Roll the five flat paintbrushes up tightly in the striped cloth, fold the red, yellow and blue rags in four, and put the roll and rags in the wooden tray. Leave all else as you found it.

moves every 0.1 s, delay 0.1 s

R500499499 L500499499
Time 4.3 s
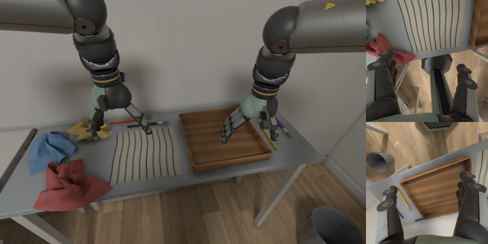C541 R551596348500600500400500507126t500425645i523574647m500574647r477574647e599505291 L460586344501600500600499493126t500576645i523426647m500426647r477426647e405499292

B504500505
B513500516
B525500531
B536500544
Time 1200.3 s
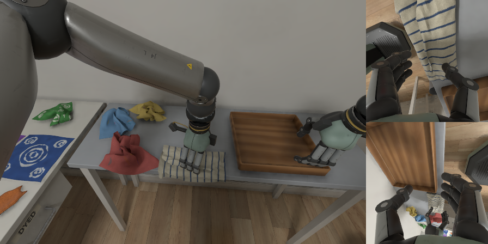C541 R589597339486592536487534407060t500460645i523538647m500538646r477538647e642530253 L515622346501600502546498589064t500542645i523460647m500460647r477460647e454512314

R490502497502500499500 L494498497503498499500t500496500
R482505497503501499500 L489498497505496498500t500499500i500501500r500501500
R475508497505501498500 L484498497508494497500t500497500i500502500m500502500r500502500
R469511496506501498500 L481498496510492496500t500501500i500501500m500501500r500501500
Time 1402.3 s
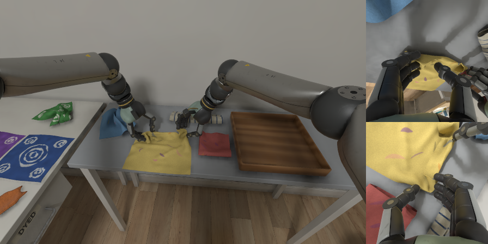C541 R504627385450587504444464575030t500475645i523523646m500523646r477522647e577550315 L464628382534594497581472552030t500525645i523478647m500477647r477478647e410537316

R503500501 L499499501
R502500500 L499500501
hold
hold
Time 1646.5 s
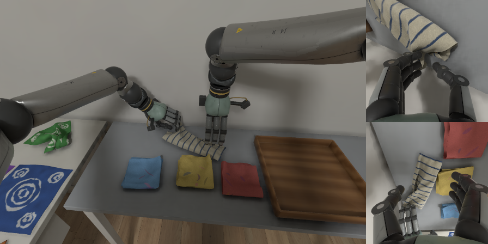C541 R528608367499600501493501400100t500441645i523558647m500558647r477557647e572515306 L490628394560579515420557519022t500521645i523481647m500481647r477481647e410560318

L483494499e493492498
L482491498e492491496
L483486496e491493495
L486484494
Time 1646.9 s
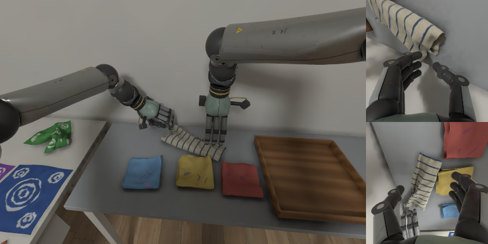C541 R528608367499600501493501400100t500441645i523558647m500558647r477557647e572515306 L482626393560579515420557520022t500521645i523481647m500481647r477481647e406557316

L488483493499500500500
L489482492
L491481490497500501500
L493482487495500501500
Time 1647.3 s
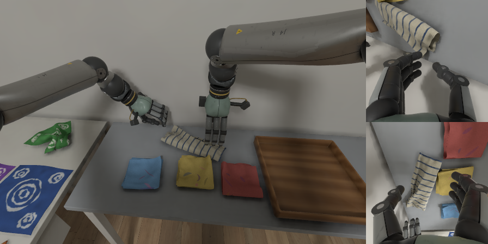C541 R528609367500600501493500400100t500441645i523558647m500558647r477557647e572515306 L477619390560579514420557519022t500521645i523481647m500481647r477481647e400555313

L494482487495500501500
L494483487495500501500
L495484488495500500500
L496487489496501500500
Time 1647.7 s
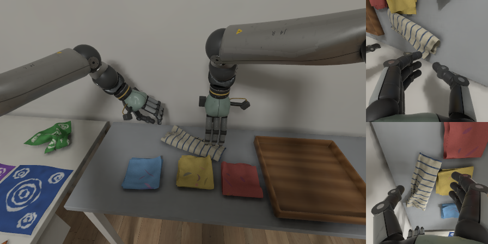C541 R528609367499600501493501400100t500441645i523558647m500558647r477557647e572515306 L474611385559580508420558514022t500521645i523481647m500481647r477481647e398550311

L498490492497501500500
L499493495498500501500
hold
hold
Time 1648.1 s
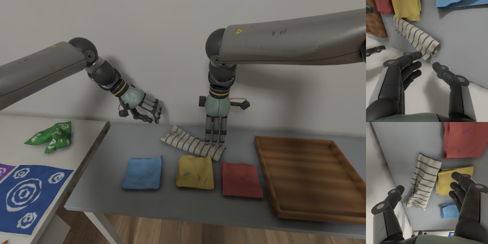C541 R528609367500600501493501400100t500441645i523558647m500558647r477557647e572515306 L473608383559581505420558512022t500521645i523481647m500481647r477481647e398548311

L501499498
hold
B499500500
B491500500
B477500500
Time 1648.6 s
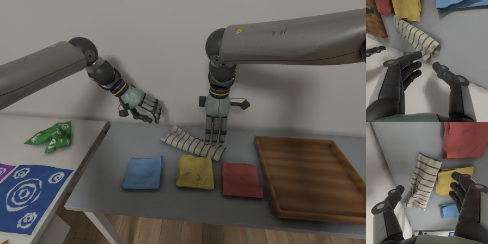C541 R528609367500600500493500400100t500441645i523558647m500558647r477557647e572515306 L473608382559581505420558512022t500521645i523481647m500481647r477481647e398548311

B462500500
B450500500
B444500500
B445500500
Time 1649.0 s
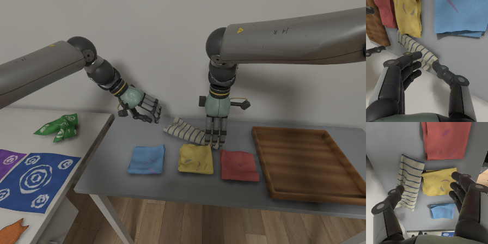C541 R528608366499600501493501400100t500441645i523558647m500558647r477557647e573514308 L473608381559581505420558512022t500521645i523481647m500481647r477481647e397548313

B453500500
L501503503499500500500 B464500500
B480500500
hold
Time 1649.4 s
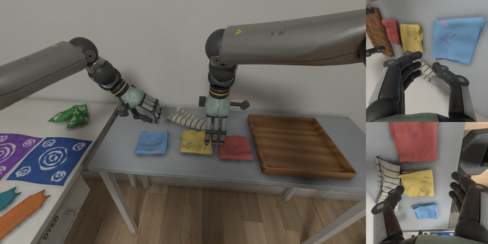C540 R528609368500600501493501400100t500441645i523558647m500558647r477557647e572515309 L473608383559581505420558512022t500521645i523481647m500481647r477481647e398548314

L501501502
hold
hold
hold
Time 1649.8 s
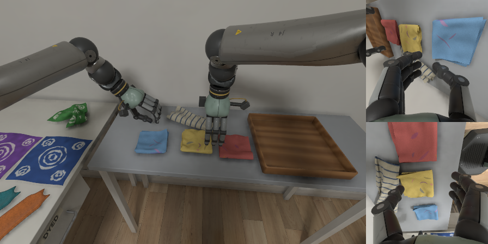C541 R528609367500600500493500400100t500441645i523558647m500558647r477557647e572515305 L473609382559581504420558512022t500521645i523481647m500481647r477481647e398548310

L501497496
hold
hold
hold
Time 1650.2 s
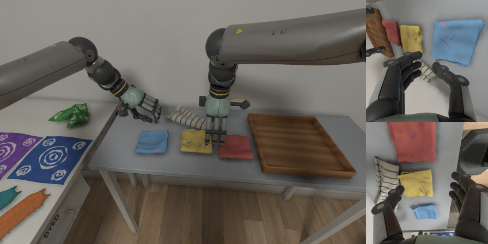C541 R528609367500600501493501400100t500441645i523558647m500558647r477557647e572515306 L473608382559581504420558512022t500521645i523481647m500481647r477481647e398548311

hold
R500499499501500500500t500503500i500498500m500498500r500498500 L501498498501501501500t500503500i500497500m500498500r500497500
R500499500502500500500t500505500i500494500m500494500r500495500 L501499499502503502500t500506500i500493500m500494500r500493500
R500500501503500500500i500491500m500491500r500491500 L501499499504505504500t500509500i500490500m500491500r500490500
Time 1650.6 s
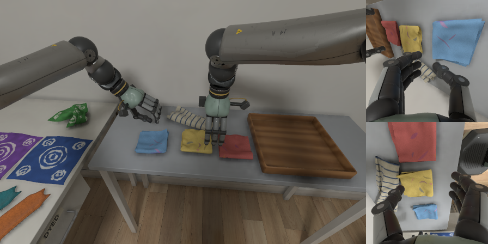C541 R528609367500600501493501400098t500442645i523557647m500557647r477556647e572515306 L473608382558581504419557513024t500522645i523480647m500480647r477480647e398548311

R499500502504500500500i500496500m500496500r500496500 L501499499506507506500t500511500i500489500m500489500r500489500
R498500503505500500500t500502500i500496500m500496500r500496500 L501499499508510508500t500512500i500489500m500488500r500489500
R497499503506500499500t500502500i500497500m500497500r500497500 L501500499509511509500t500513500i500489500m500488500r500489500
R497500503506500499500t500503500 L501500499510511509500t500513500i500488500m500488500r500488500
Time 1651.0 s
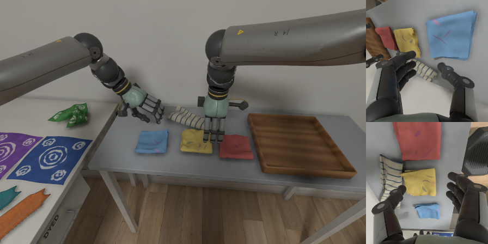C541 R527609369500600508493508401088t500445645i523550647m500550647r477550647e574515306 L473608382551586505417548528049t500534645i523467647m500467647r477467647e400545312

R497500504506500500500t500504500 L501500499509511509500t500513500i500488500m500488500r500488500
R497500504506500500500t500502500 L501500499509512509500t500511500i500490500m500490500r500490500
R498500504506500500500t500506500i500497500m500497500r500497500 L501499499509512509500
R498500503506500499500t500502500i500499500m500499500r500500499 L501500499509511509500
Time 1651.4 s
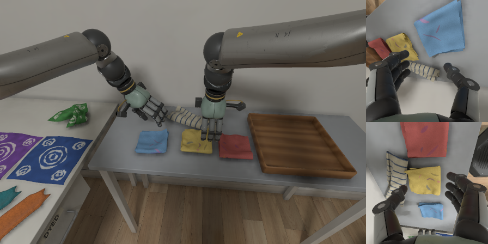C541 R525609371501599516493516402083t500448645i523548647m500548647r477548647e574514306 L472609383540591510418531549076t500547645i523454647m500454647r477454647e403541313

R497500503506500499500t500504500i500498500m500498500r500499500 L501500499509511509500
R497500504506500500500t500500499i500501500m500501500r500501500 L501500499509511509500
R497501504506500500500r500501500 L501500498509511509500
R498501504506500499500t500499500 L501500498509511509500
